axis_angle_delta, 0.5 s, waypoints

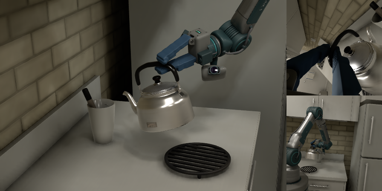R 101 589 263, -72 67 -18, 25 1 -97, 14. Camera -1056 277 625, 90 28 -34, 29 -96 -3

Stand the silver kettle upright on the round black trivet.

position: -1.0 -8.9 -4.3; rotation: 0.53 -0.03 0.85 16.5; gripper: 0.0
